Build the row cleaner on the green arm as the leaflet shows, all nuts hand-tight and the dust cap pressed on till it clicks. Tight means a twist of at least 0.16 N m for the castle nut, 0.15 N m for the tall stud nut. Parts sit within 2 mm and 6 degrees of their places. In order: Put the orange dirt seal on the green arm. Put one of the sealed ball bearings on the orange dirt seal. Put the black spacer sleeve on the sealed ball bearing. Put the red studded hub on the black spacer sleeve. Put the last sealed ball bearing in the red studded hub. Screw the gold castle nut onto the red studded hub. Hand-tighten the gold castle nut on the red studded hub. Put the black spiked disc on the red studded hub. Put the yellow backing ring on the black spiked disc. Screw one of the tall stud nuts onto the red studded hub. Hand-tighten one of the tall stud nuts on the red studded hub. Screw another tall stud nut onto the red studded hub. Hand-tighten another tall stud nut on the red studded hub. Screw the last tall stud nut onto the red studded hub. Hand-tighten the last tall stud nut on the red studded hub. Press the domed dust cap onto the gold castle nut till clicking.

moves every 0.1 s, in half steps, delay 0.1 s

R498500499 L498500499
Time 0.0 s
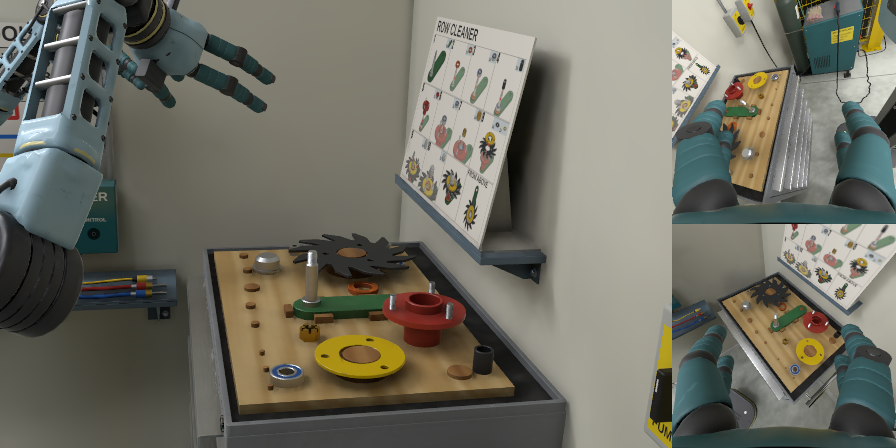C517 R467537500541557571588494454112t519434631i519566631m481566631r481434631e435566415 L405554597549550429413535465111t519566631i519434631m481434631r481566631e328583626

R498494499 L498494499
R498480499e500480500 L498480499e502482501
R497462497e500464500 L496462499e500464500
R496446499e501446498 L496446499e502448501
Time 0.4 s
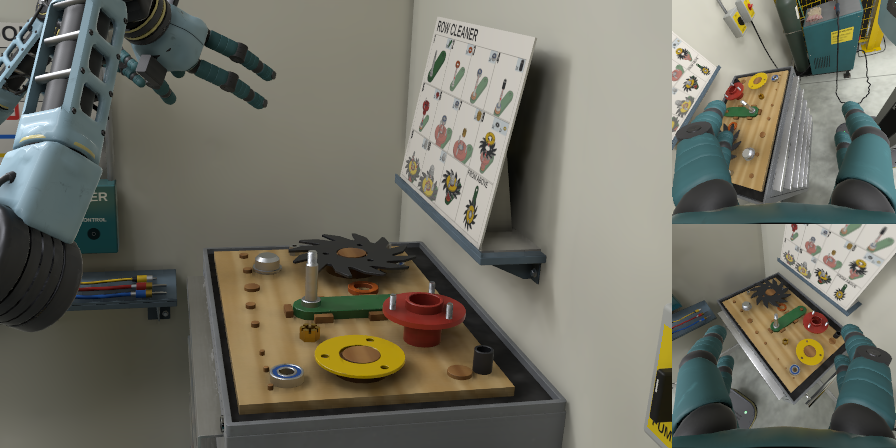C517 R467535500541557571588494453112t519434631i519566631m481566631r481434631e435564414 L405552597549550429413535465111t519566631i519434631m481434631r481566631e328582626

R496438499e497434495 L496438499e505442504
R496440499e499438496 L498440499e506444502
R496446499e499446497 L498446499e502448501
R498452499e501456503 L498454499e499452497
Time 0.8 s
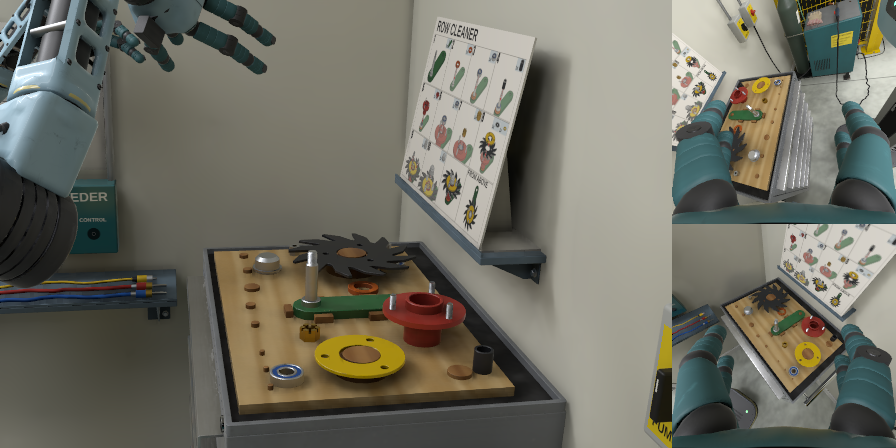C517 R467526500541557571588494454112t519434631i519566631m481566631r481434631e435554414 L405543597549550429413535465111t519566631i519434631m481434631r481566631e328573626

R498464499e502470507 L498464499e495460496
hold
hold
hold
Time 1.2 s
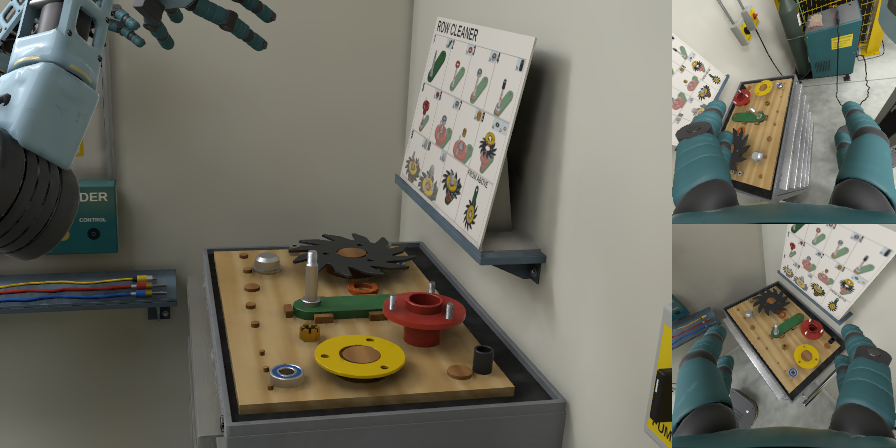C517 R467519500541557571588494454112t519434631i519566631m481566631r481434631e435548415 L405536597549550429413535465111t519566631i519434631m481434631r481566631e328565626

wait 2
L497498497
L498494493496500499500
L502486486488498498500e501502498
L508472475476496497500e499504497
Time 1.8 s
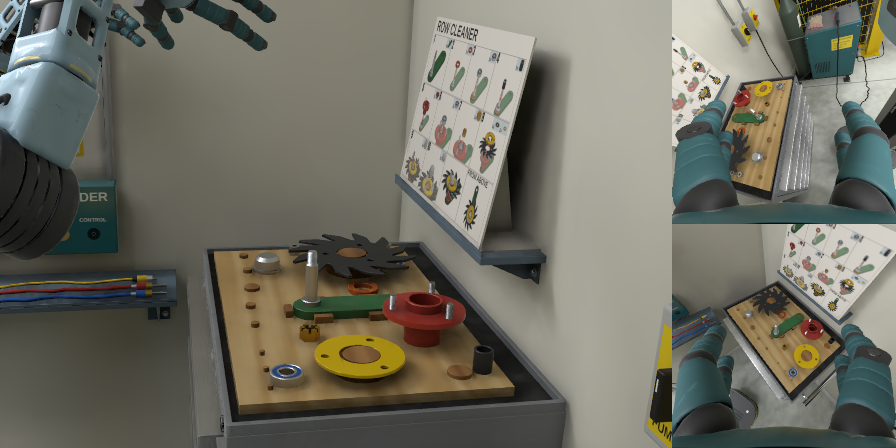C517 R467519500541557571588494454112t519434631i519566631m481566631r481434631e435548415 L405535596550549428413535464111t519566631i519434631m481434631r481566631e328566625

L512458462461496496500e497506497
L515440452446494498500e495510494
L514422448430494501500e496512492
L514404450417494505500e495516490
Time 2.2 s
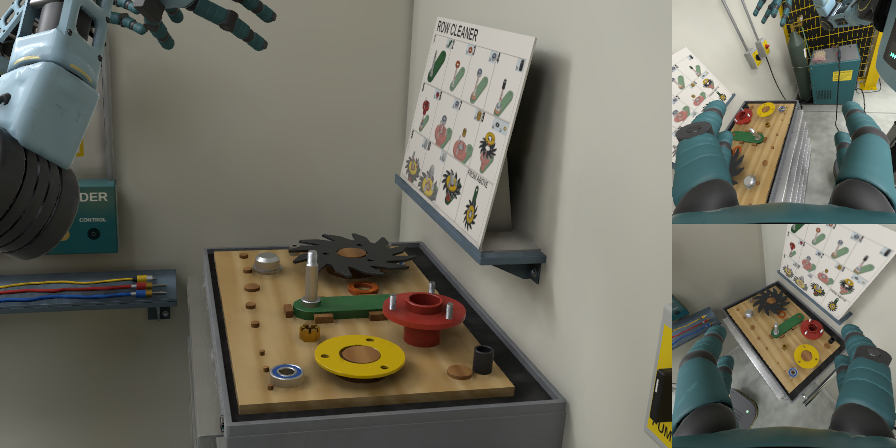C517 R467519500541557571588494454112t519434631i519566631m481566631r481434631e435548415 L408527589552530420415526454111t519566631i519434631m481434631r481566631e327566625

L513390458400496510500e493520489
L512380476385498518500e492522487
L513376500370502526500e490526484
L516380530359508535500e491528482
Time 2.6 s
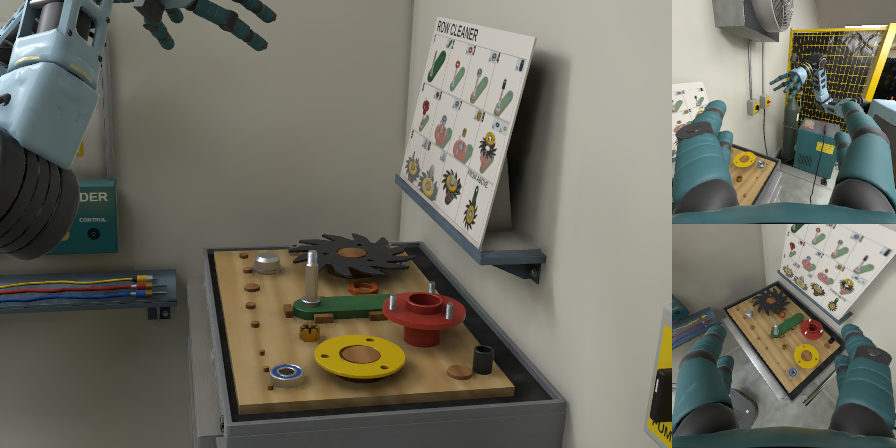C517 R467519500541557571588494454112t519434631i519566631m481566631r481434631e435548415 L410509583554490416416494446111t519566631i519434631m481434631r481566631e326568624

L523398560348514544500e490530480
L534428591339518552500e490530480
L550472612332522560500
L563524620328524567500
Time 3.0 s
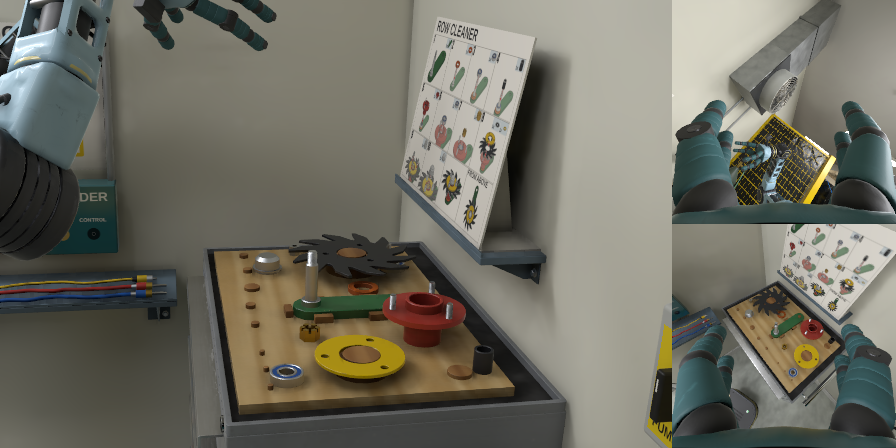C517 R467519500541557571588494454112t519434631i519566631m481566631r481434631e435548415 L415489592559440445423438485111t519566631i519434631m481434631r481566631e324572621

L572578617327524571500
L572632603330520574500
L565678579339512579500
L551712558354500584500
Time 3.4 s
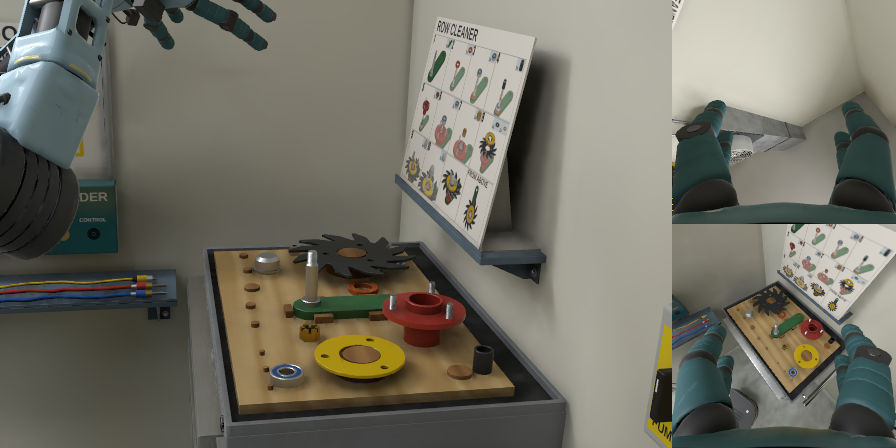C517 R467519500541557571588494454112t519434631i519566631m481566631r481434631e435548415 L429503616585448507461445574111t519566631i519434631m481434631r481566631e322577618

L527732540375488591500e488506492
L496738526396480595500e490500497
L467728511415478597500e493496502
L440708496429476593500e494492506
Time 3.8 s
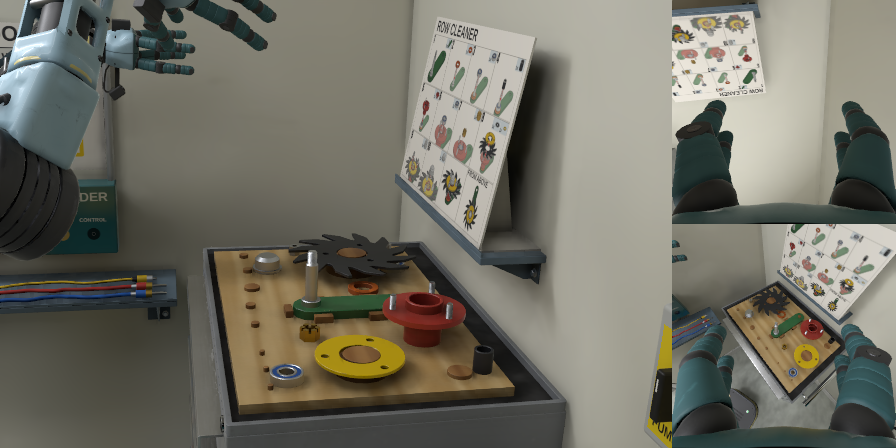C517 R467519500541557571588494454112t519434631i519566631m481566631r481434631e435548415 L434545624595514529471495596111t519566631i519434631m481434631r481566631e318579615

L421684485442478591500e496490507
L407658483455480584500e496490507
L399632487466482580500e494490506
L401608494478484571500e492492506
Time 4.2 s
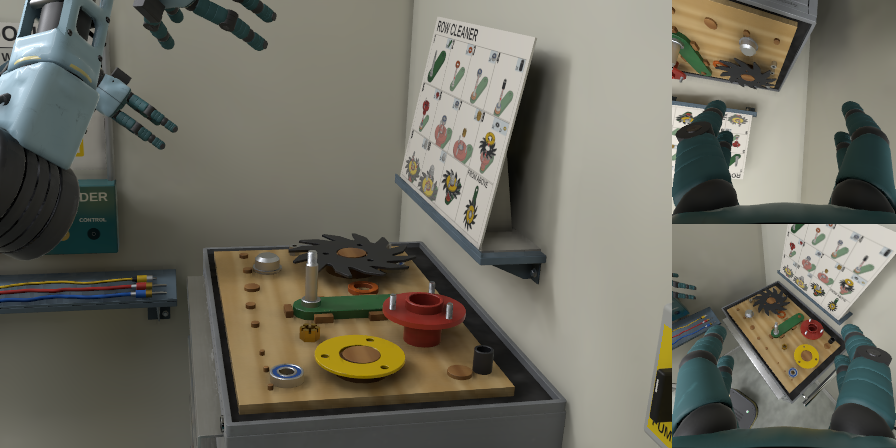C517 R467519500541557571588494454112t519434631i519566631m481566631r481434631e435548415 L420579622569568526457509590111t519566631i519434631m481434631r481566631e316578616

L410582499484488558500e494492505
L429558500490490545500e496494505
L451534501493494529500e499496504
L475516500497496516500
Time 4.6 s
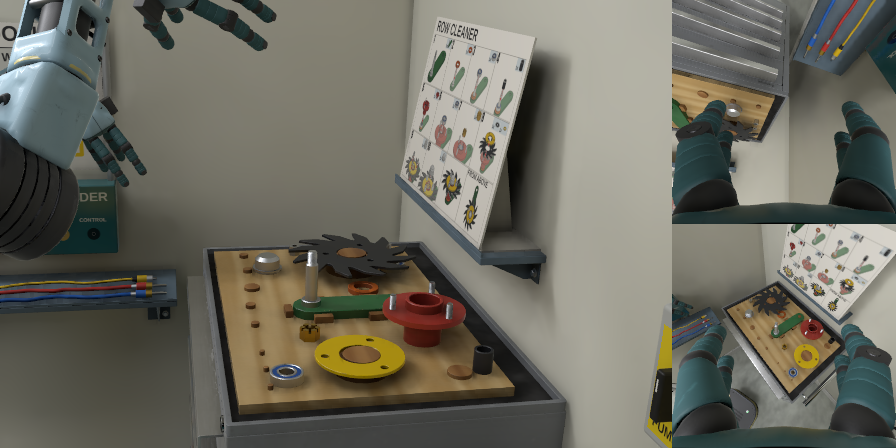C517 R467519500541557571588494454112t519434631i519566631m481566631r481434631e435548415 L406593621543587523449503586111t519566631i519434631m481434631r481566631e313577616

hold
hold
hold
hold
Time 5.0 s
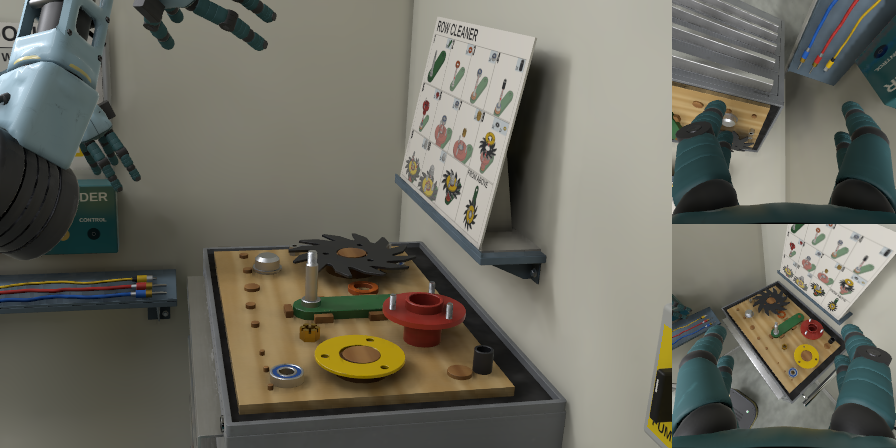C517 R467519500541557571588494454112t519434631i519566631m481566631r481434631e435548415 L403595621536591522448500585111t519566631i519434631m481434631r481566631e313576616

hold
L496498501
hold
hold
L496498499
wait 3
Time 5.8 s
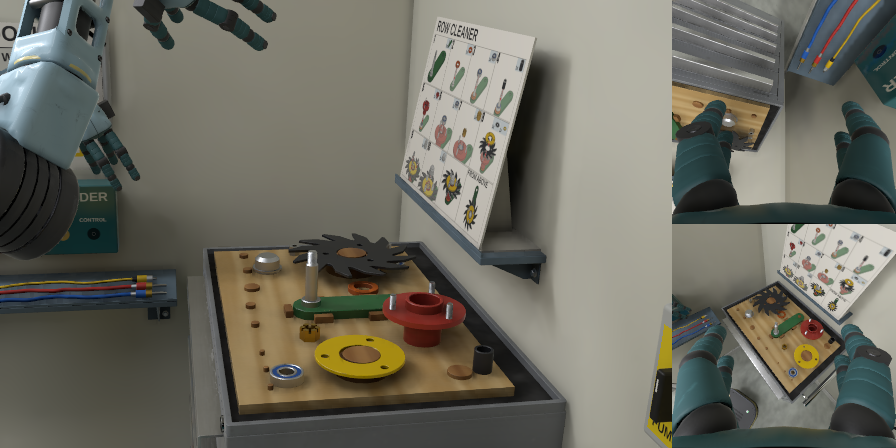C517 R467519500541557571588494454112t519434631i519566631m481566631r481434631e435548415 L402595621536591522448500585111t519566631i519434631m481434631r481566631e313576617

R495500503502498501500
R486502512505494506500
R472504529510486514500e500502500
R453506548517476524500e500502500
R436506564528468538500e499508502
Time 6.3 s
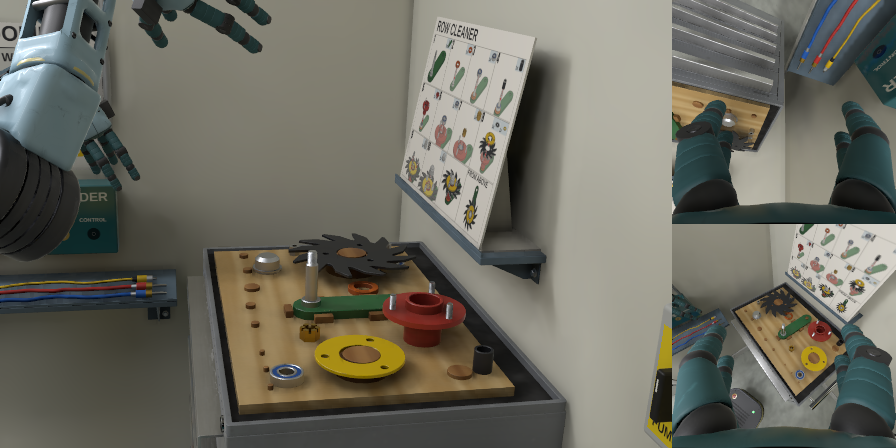C517 R464520503535556575591500458112t519434631i519566631m481566631r481434631e436548415 L402594621536591522448500585111t519566631i519434631m481434631r481566631e313576617

R418500575536462551500e501512504
R402488578544458566500e500516506
R394468576551458583500e501520509
R397448566557460604500e499524508
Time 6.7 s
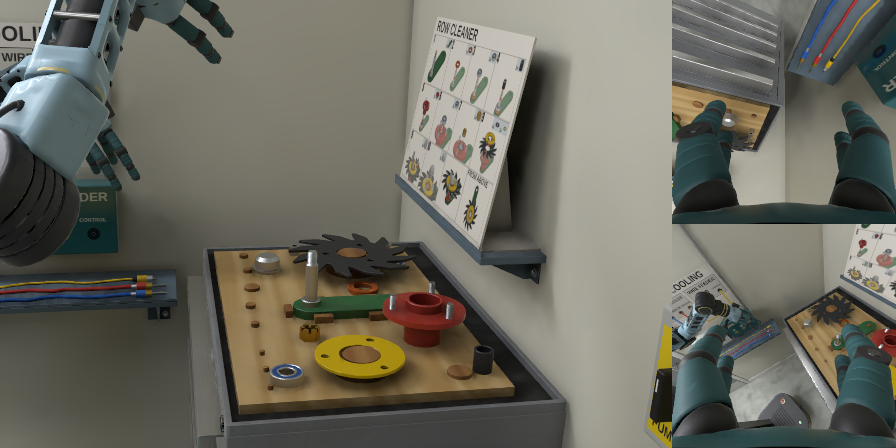C517 R449519517500544590592536483112t519434631i519566631m481566631r481434631e435549415 L402594621536591522448500585111t519566631i519434631m481434631r481566631e313576617

R418426554559464624500e501528511
R455412542557470644500e499530510
R506410533554480662500e498534514
R566430531544492680500e496534513
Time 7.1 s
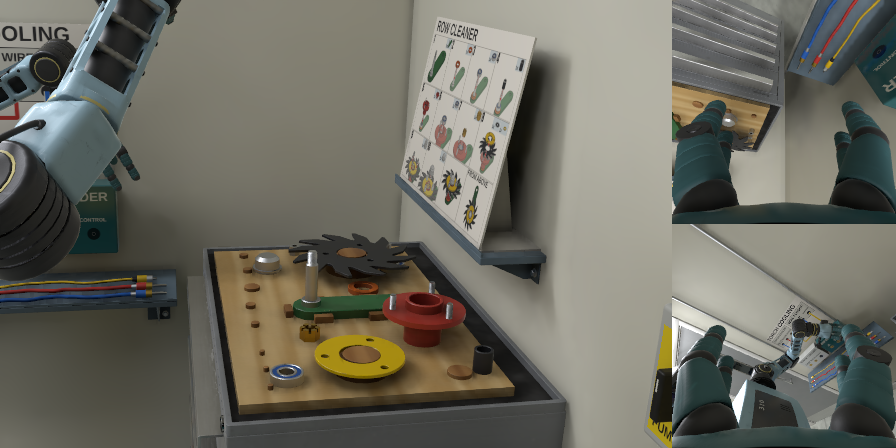C517 R435505527464495593540589520112t519434631i519566631m481566631r481434631e436552416 L402594621536591522448500585111t519566631i519434631m481434631r481566631e313576617

R625476535529502694500e494536511
R671546543513512705500e494538513
R687628551495524708500e493540515
R666698552478534695500e494542519
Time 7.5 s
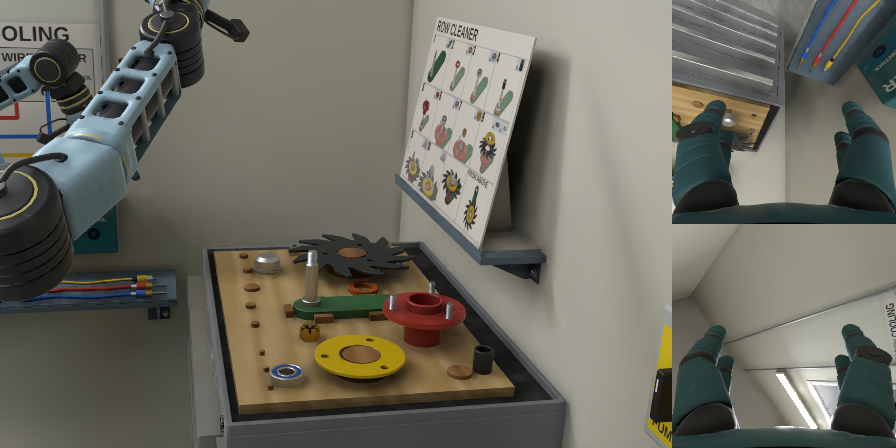C517 R459502533501455589436568535112t519434631i519566631m481566631r481434631e435557418 L402595621536591522448500585111t519566631i519434631m481434631r481566631e313576616

R621742542460538672500e497542524
R572746525451540642500e499542529
R532732506442540616500e504538535
R501704490438540591500e508536540
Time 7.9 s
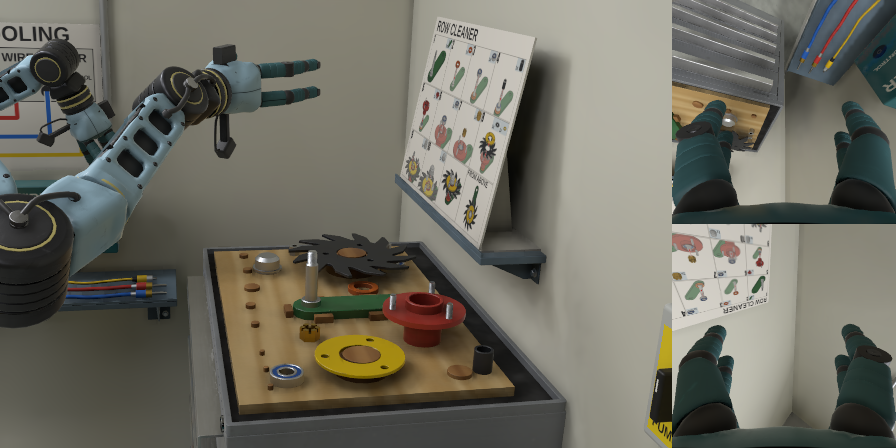C517 R481543540548502588412494548112t519434631i519566631m481566631r481434631e434565422 L402595621536591522448500585111t519566631i519434631m481434631r481566631e313576617

R481674475437536574500e511532545
R465648464436532562500e512530548
R455624456439526554500e512528548
R448602452442522545500e513524546
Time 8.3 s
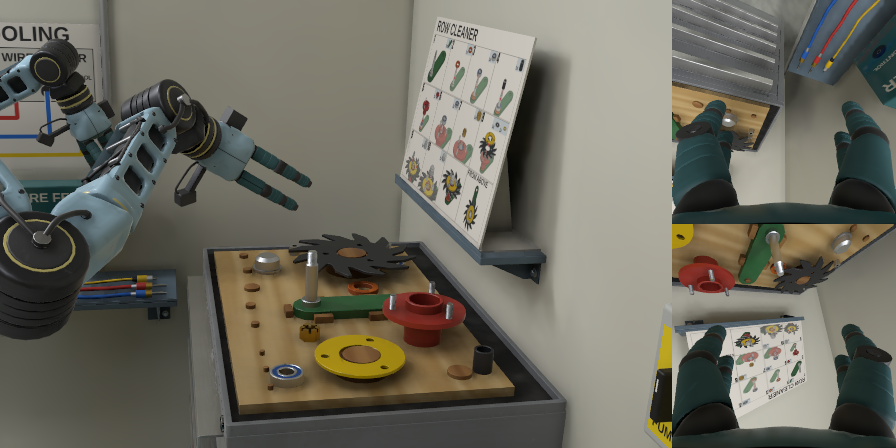C517 R479572537553549569430479568112t519434631i519566631m481566631r481434631e434571428 L402594621536591522448500585111t519566631i519434631m481434631r481566631e313576616

R447582450446520538500e511522543
R447564450451516531500e510518541
R451546455456512526500e509516538
R460532460462508520500e508512534
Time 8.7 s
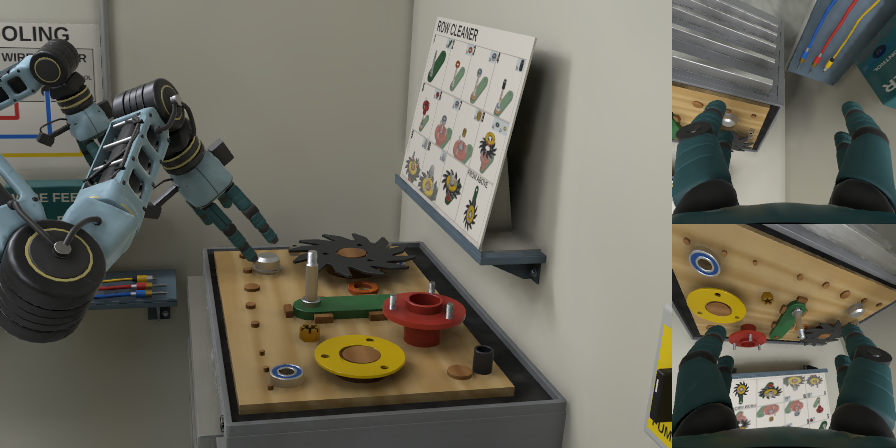C517 R469590526543581539444490582112t519434631i519566631m481566631r481434631e436575435 L402595621536591522448500585111t519566631i519434631m481434631r481566631e313576617

R468522469470506516500
R478514478480506510500
R487506488
hold
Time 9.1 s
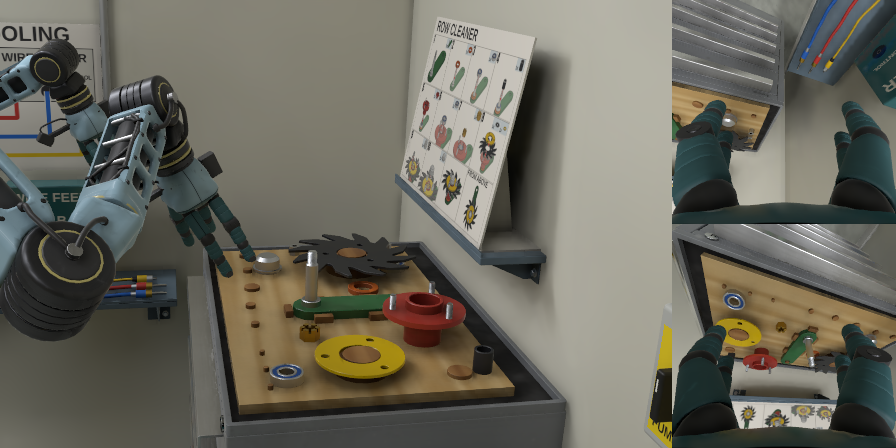C517 R464595521537590523448499585112t519434631i519566631m481566631r481434631e437577439 L402595621536591522448500585111t519566631i519434631m481434631r481566631e313576617

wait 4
R497498497
hold
hold
hold
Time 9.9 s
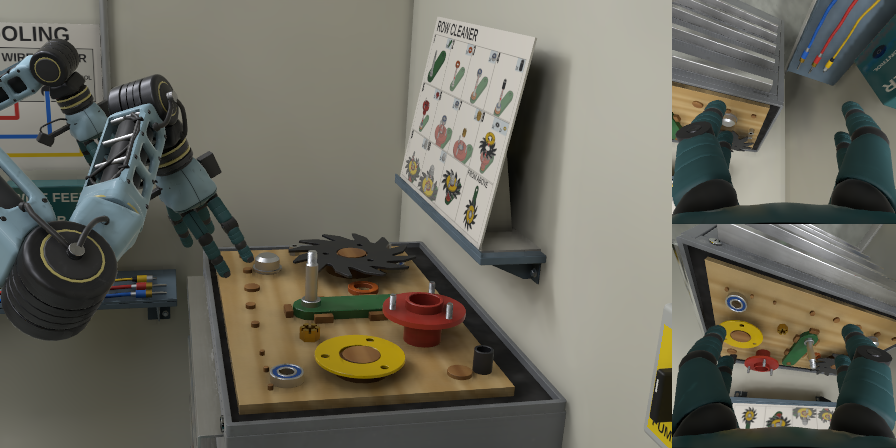C517 R464595521536591522448500586112t519434631i519566631m481566631r481434631e437577439 L402595621536591522448500585111t519566631i519434631m481434631r481566631e313576617

hold
B505501496
B514502487
B525503477
B534504469
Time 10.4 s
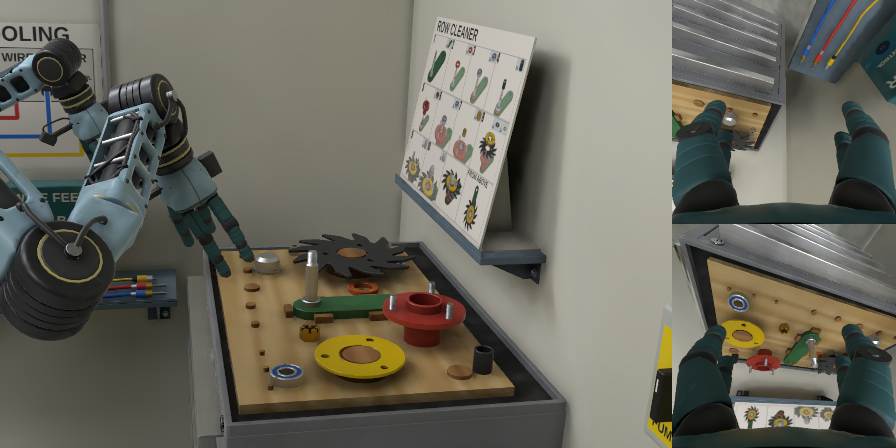C517 R465594520537590522450500587112t519434631i519566631m481566631r481434631e438577440 L405594621537590522449500586111t519566631i519434631m481434631r481566631e317576619

B543505462
B549506457
B552506453
B553506452
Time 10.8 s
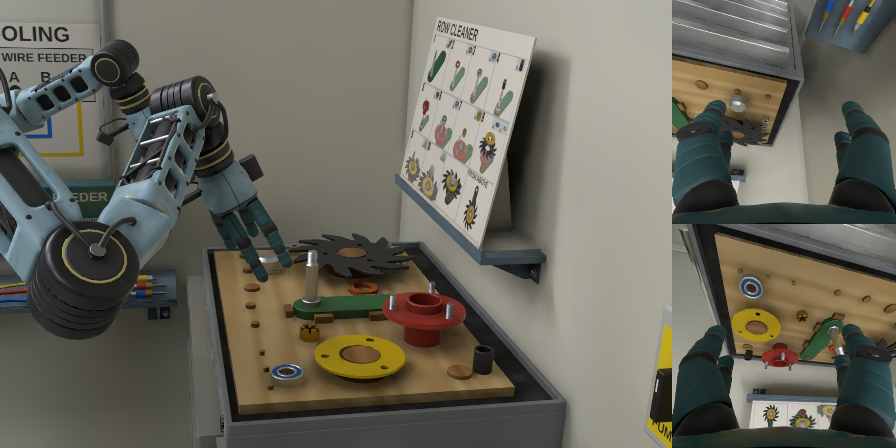C517 R481594518539590517460500591112t519434631i519566631m481566631r481434631e444577440 L433595625539590517459500591111t519566631i519434631m481434631r481566631e344576631

B552506453
B549506456
B544505461
B536504468
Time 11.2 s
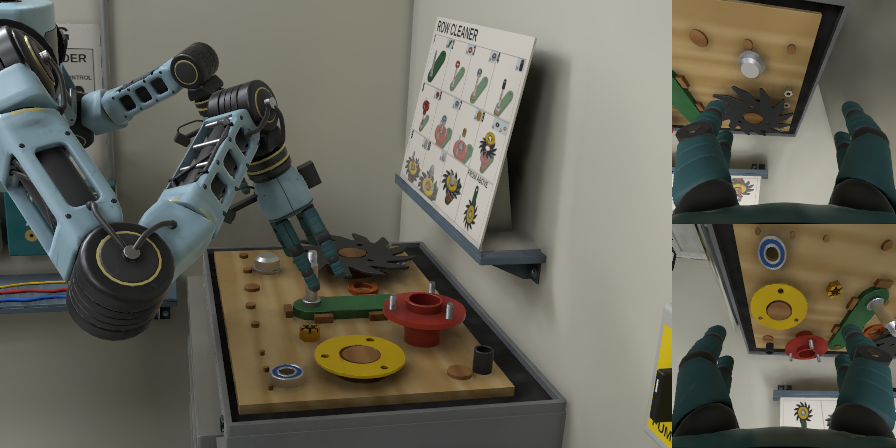C517 R500595512541591512473500596112t519434631i519566631m481566631r481434631e452577440 L467595625541591512472500596111t519566631i519434631m481434631r481566631e379576643

B526503476
R492496496500500500500 B516502486
R490496496
hold
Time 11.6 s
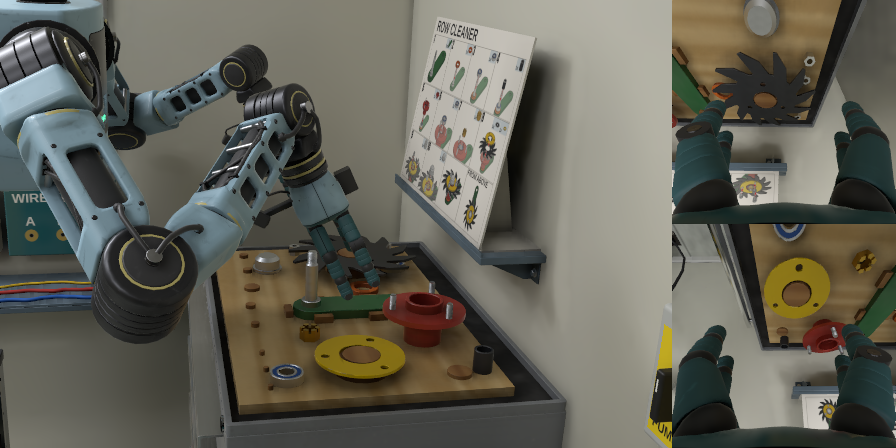C517 R510595507541591509480500598112t519434631i519566631m481566631r481434631e457577439 L486595622541591509479500598111t519566631i519434631m481434631r481566631e399576648

hold
hold
hold
hold
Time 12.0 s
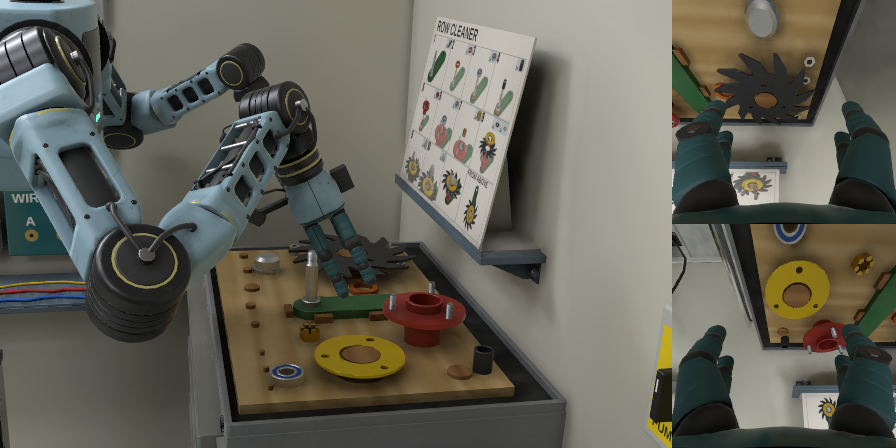C517 R508594507542591509480500598112t519434631i519566631m481566631r481434631e457577439 L484594622542590509479500598111t519566631i519434631m481434631r481566631e399576648

hold
hold
hold
hold
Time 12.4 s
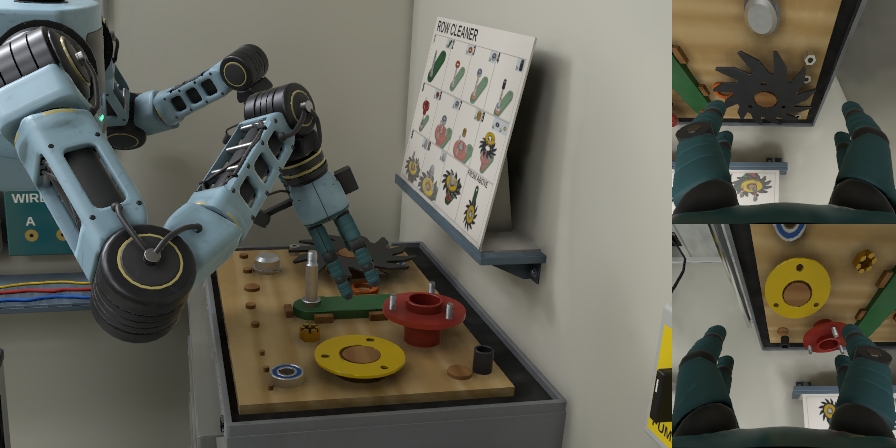C517 R509595507541591509480500598112t519434631i519566631m481566631r481434631e457577439 L485595622541591509479500598111t519566631i519434631m481434631r481566631e399576648

hold
hold
E504503
E520515
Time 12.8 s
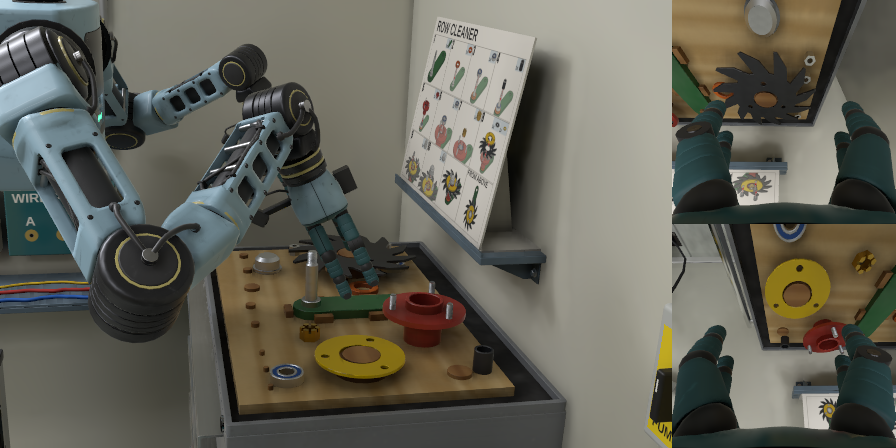C517 R509595507541591509480500598112t519434631i519566631m481566631r481434631e457577439 L485595622542591509479500598111t519566631i519434631m481434631r481566631e400576648

E542530
E555539
E548534
hold
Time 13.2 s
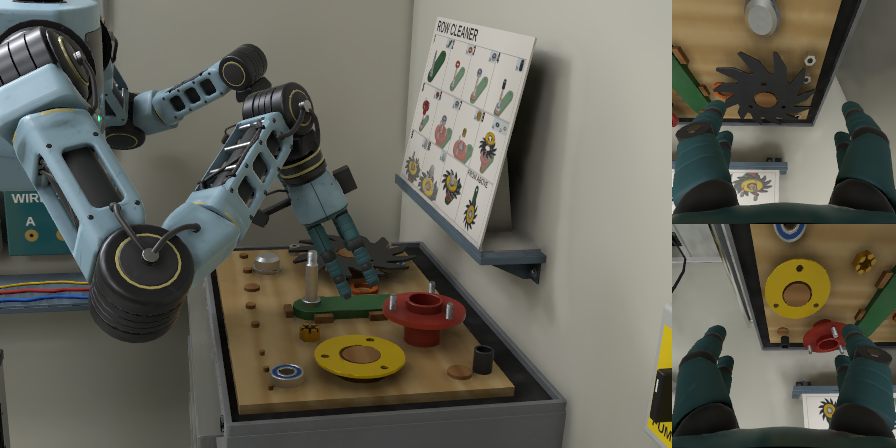C517 R509594507541591509480500598112t519434631i519566631m481566631r481434631e457577439 L485594622542591509479500598111t519566631i519434631m481434631r481566631e399576648

hold
hold
hold
hold
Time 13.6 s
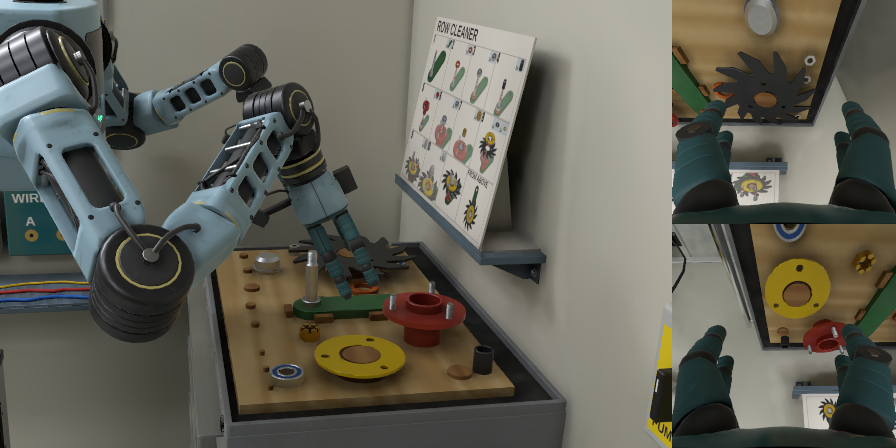C517 R509595507541591509480500598112t519434631i519566631m481566631r481434631e457577439 L485595622542591509479500598111t519566631i519434631m481434631r481566631e399576648

hold
R496502499t500501500i500499500m500499500r500501500
R486516499500496500500t500512500i500488500m500488500r500512500
R474536499500492502500
R460560498500488502500t500511500i500489500m500489500r500511500
R450580496500484502500t500511499i500490499m500490499r500510499
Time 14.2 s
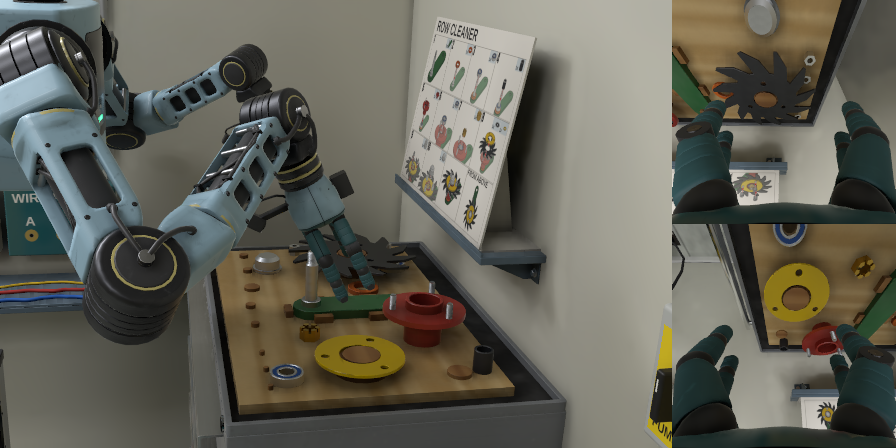C517 R507597507541591509478500598099t519443632i519558632m481558632r481442632e455577438 L485595622542591509479500598111t519566631i519434631m481434631r481566631e399576648

R442590496499482504500t500511500i500489500m500489500r500511500
R442590496499482504500t500511500i500489500m500489500r500511500
R450576496499484504500t500511500i500488500m500488500r500512500
R460558498500488502500t500505500i500490500m500490500r500510500
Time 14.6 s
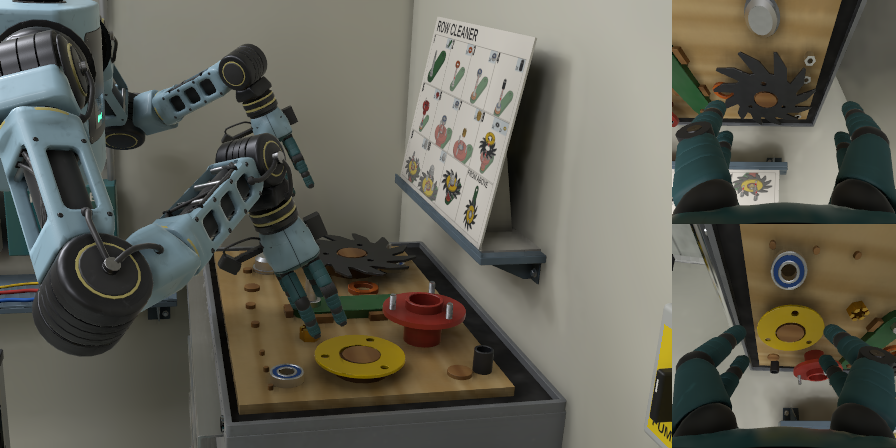C517 R499610507539591512470500595077t519454631i519548631m481548631r481452631e446577432 L485594622542591509479500598111t519566631i519434631m481434631r481566631e399576648

R476534499t500505500i500496500m500496500r500504500
Rt500501500
Rt500506499i500493499m500493499r500507499
Rt500501500i500499500m500499500r500501500
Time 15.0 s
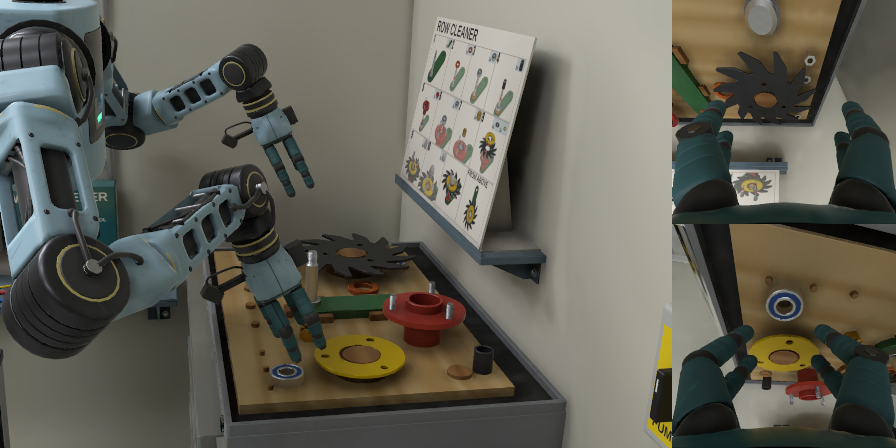C517 R493620507537592514464500593060t519462631i519538631m481538631r481462631e442576429 L485595622542591509479500598111t519566631i519434631m481434631r481566631e400576648

Rt500506499i500491499m500491499r500509499
R498502500500498500500t500499500i500501500m500501500r500499500
R498514500501498496500
R496528499504498493500
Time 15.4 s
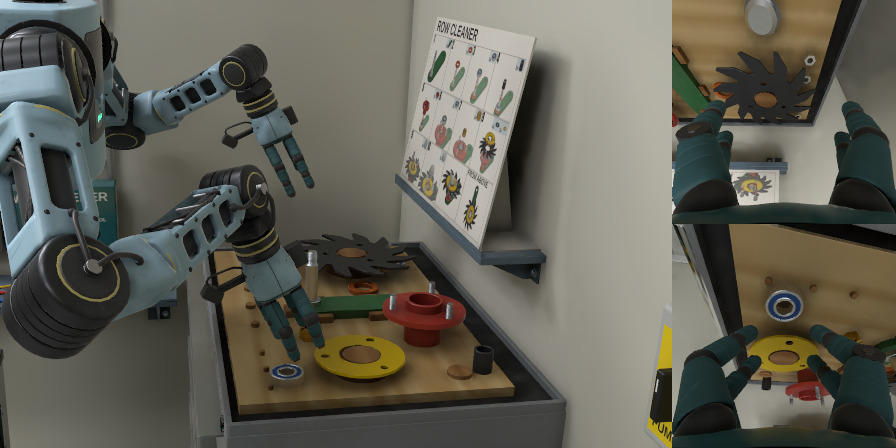C517 R493620507537592514463500593051t519466631i519534631m481534631r481466631e442576429 L485595622542591509479500598111t519566631i519434631m481434631r481566631e400576648

R496534499504500491500
R496534499504500493500
R498530500501500494500
R498528500
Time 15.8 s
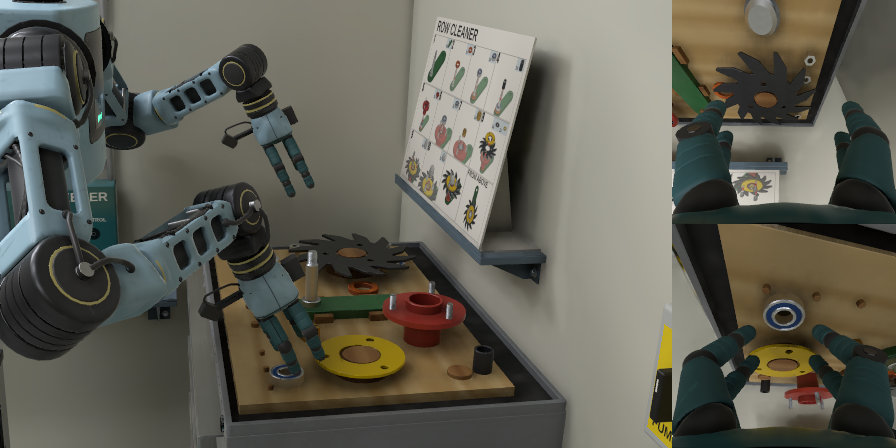C517 R493625507540590516463500593055t519465631i519536631m481536631r481464631e439576428 L485595622542591509479500598111t519566631i519434631m481434631r481566631e400576648

R498524500
R496522497t500506500i500494500m500494500r500506500
R496514499t500512500i500488500m500488500r500512500
Rt500508500i500491500m500491500r500508500
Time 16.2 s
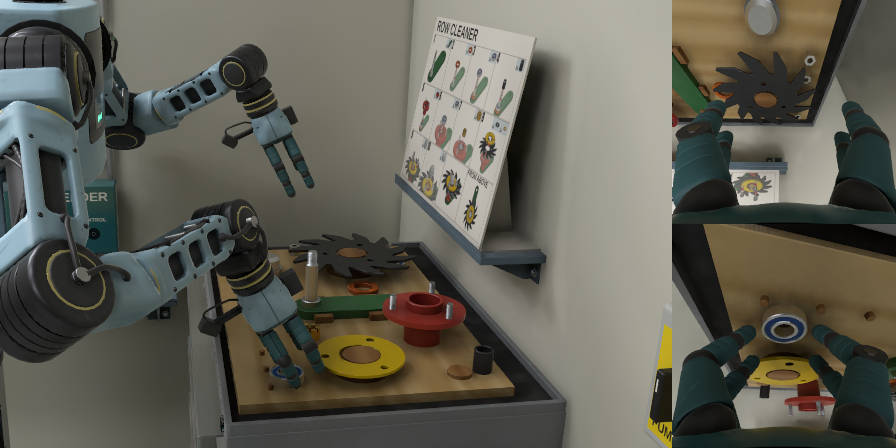C517 R493630507542589516463500593054t519465631i519535631m481535631r481465631e438577428 L485595622542591509479500598111t519566631i519434631m481434631r481566631e400576648

Rt500503500i500494499m500494499r500506499
Rt500506499i500489498m500491498r500509498
Rt500510497i500483495m500487496r500514496
Ri500484496
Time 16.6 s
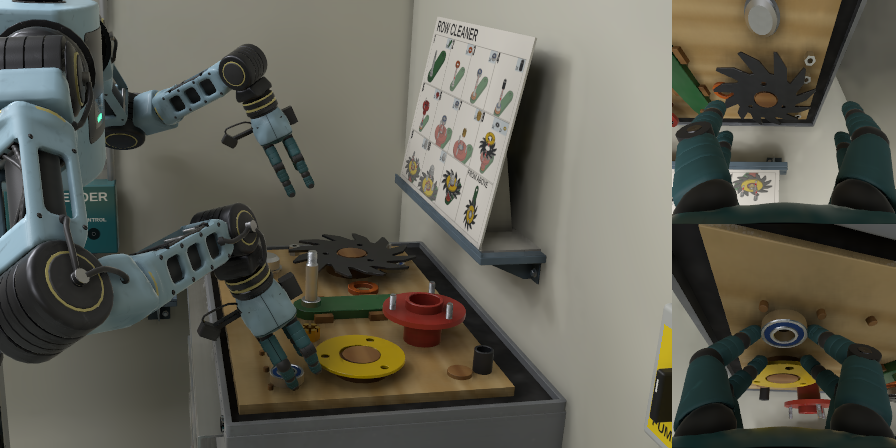C517 R493631507542589516463500593043t519471631i519530631m481525630r481474630e438578428 L485595622542591509479500598111t519566631i519434631m481434631r481566631e400576648

Rt500513497i500481495m500489497r500511497
hold
Rm500496499
Rm500499500r500501500
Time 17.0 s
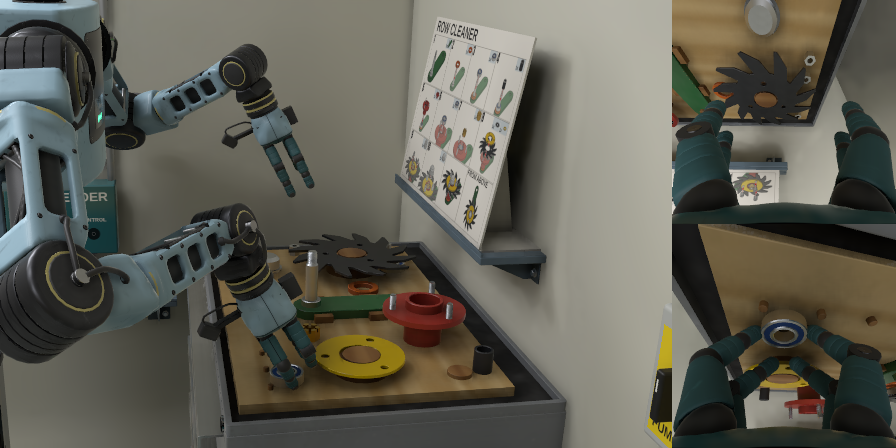C517 R493631507542589516463500593041t519472630i519529631m481512627r481488627e438578428 L485595622542591509479500598111t519566631i519434631m481434631r481566631e400576648

hold
R500496500
R500484500
R498470502502498498500
R491464514502494500500
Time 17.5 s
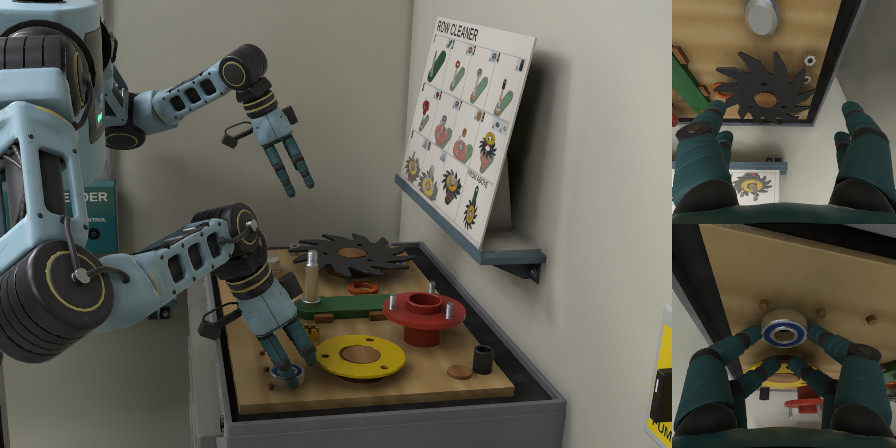C517 R493631507542589516463500593041t519472630i519529631m481511627r481489627e438577428 L485595622542591509479500598111t519566631i519434631m481434631r481566631e400576648

R483466531502490500500
R472474558500482500500
R465482581500474500500
R457492599500468500500
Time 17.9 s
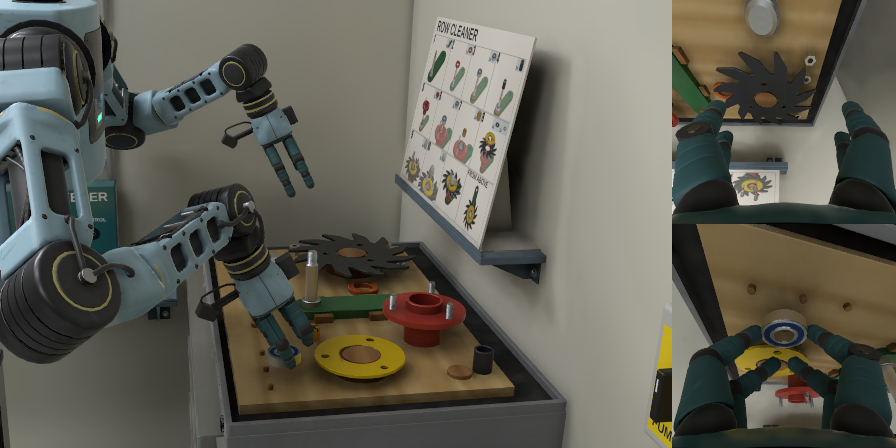C517 R491625512541589520457500590041t519472630i519529631m481511627r481489627e440579430 L485594622542591509479500598111t519566631i519434631m481434631r481566631e400576648

R454500607500466500500
R456504595500470500500
R464508574500476500500
R475514552502482500500
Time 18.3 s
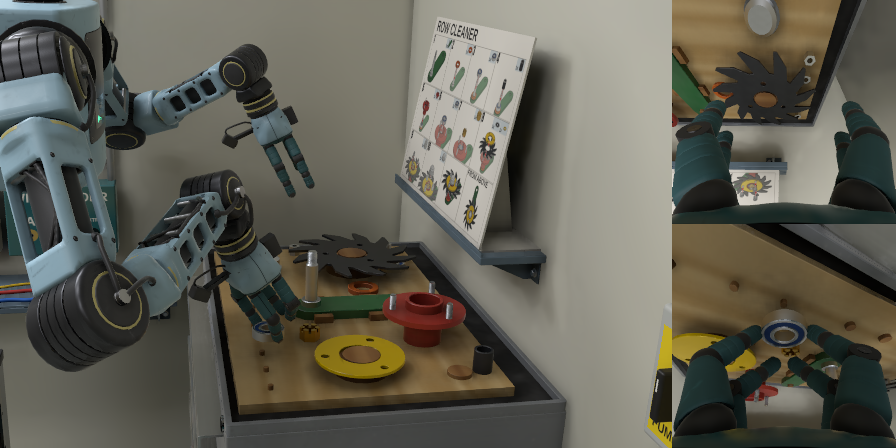C517 R484625530536589526441500581041t519472630i519529631m481511627r481489627e444587442 L485595622542591509479500598111t519566631i519434631m481434631r481566631e400576648

R483522533502488500500
R488528518
R494530507
R496522499500498500500
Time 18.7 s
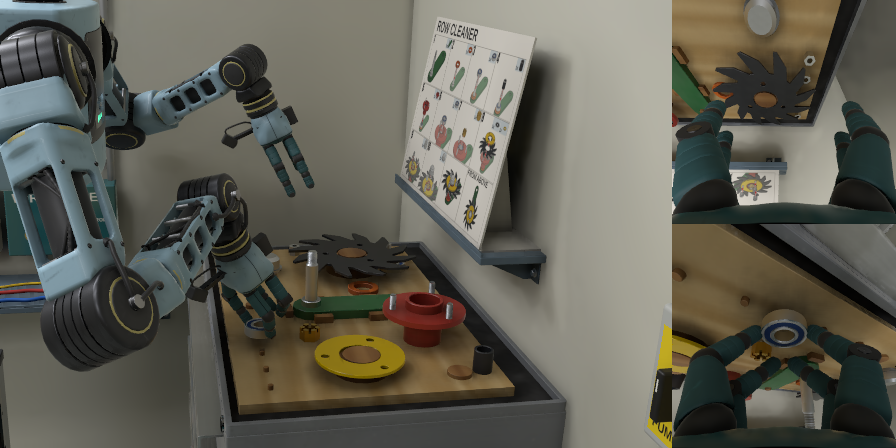C517 R480628538534589530434500575041t519472630i519529631m481511627r481489627e444590447 L485595622542591509479500598111t519566631i519434631m481434631r481566631e400576648

hold
hold
hold
hold
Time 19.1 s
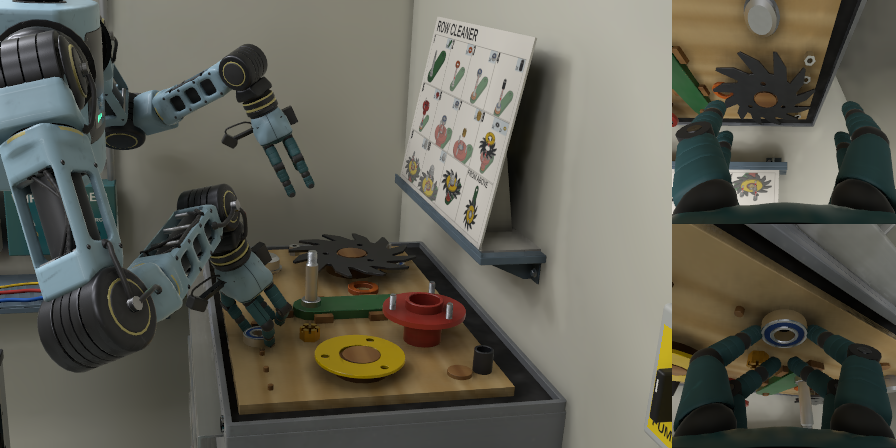C517 R480631538534589530434500575041t519472630i519529631m481511627r481489627e444590447 L485595622542591509479500598111t519566631i519434631m481434631r481566631e400576648

Rt500506499i500490498
Rt500501500i500501500
Rt500498500i500502500m500502500r500498500
Rt500496500i500504500m500505501r500495501
Rt500490500i500509500m500518503r500482503
Rt500491500i500509500m500519503r500480503
R498500500t500496500i500504500m500518503r500482503
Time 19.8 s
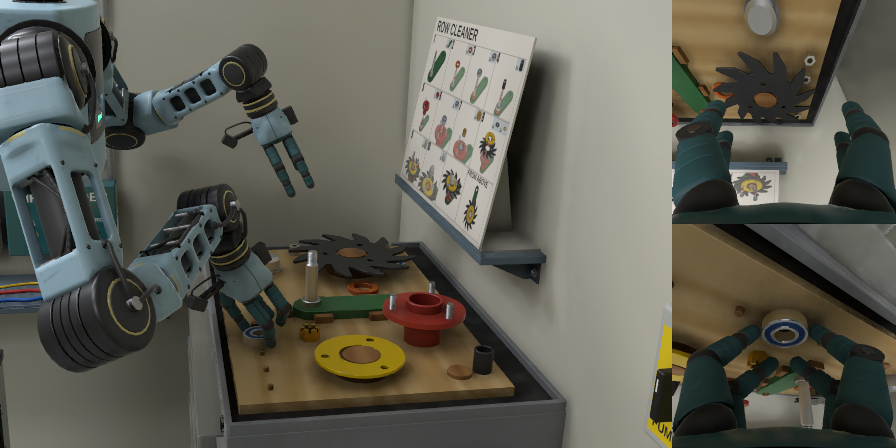C517 R480631538534589530434500575050t519467631i519534631m481517628r481484628e444590447 L485595622542591509479500598111t519566631i519434631m481434631r481566631e400576648

Ri500499500r500489501
Rt500502500m500507501r500494501
Rr500496500
hold
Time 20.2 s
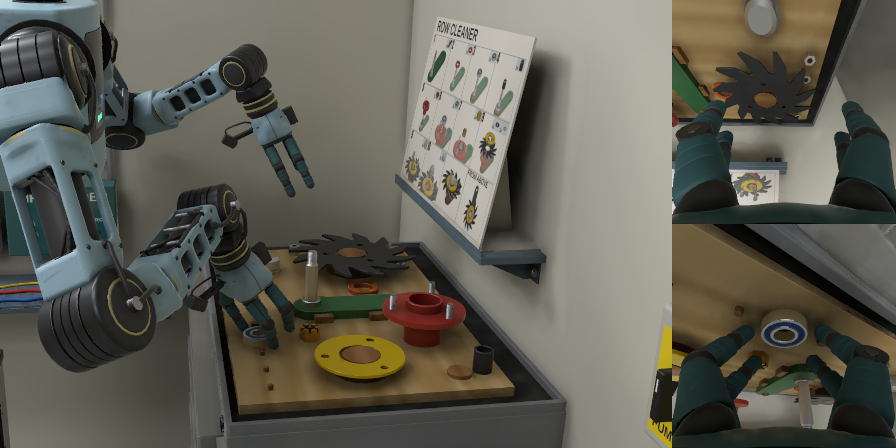C517 R480631538534589530434500575059t519463631i519538631m481533631r481467631e444590447 L485595622542591509479500598111t519566631i519434631m481434631r481566631e400576648

Rr500498500
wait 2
R496478501500504500500 L518512512498480508500t500488500i500512500m500512500r500488500
R493460503500506500500 L534522521495464513500
R495462503e536486503 L535520519498466512500t500489500i500511500m500511500r500489500
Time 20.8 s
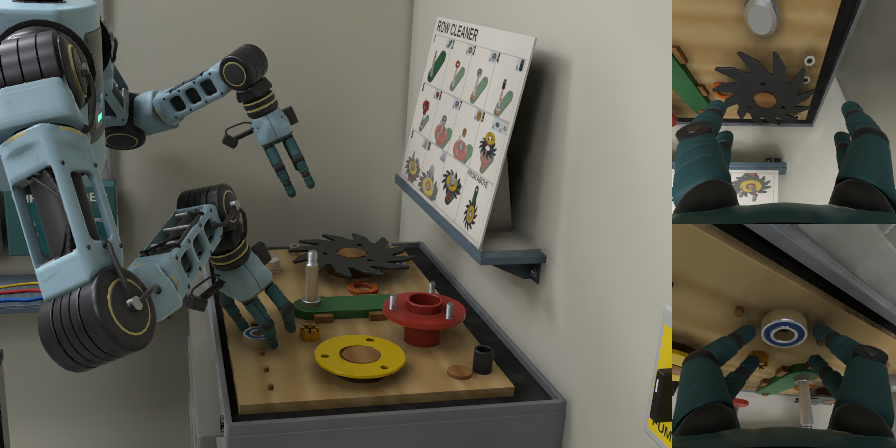C517 R480630538534589530434500575057t519464631i519537631m481536631r481464631e444590448 L486595623540591510477500597111t519564631i519436631m481436631r481564631e401576647

R500480502e567462491 L519510508499482506500t500489499i500510499m500510499r500490499
Re585442485 Lt500489500i500511500m500511500r500489500
R496498497e586432487 Lt500489500i500511500m500511500r500489500
Re583426493 Lt500488500i500512500m500512500r500488500
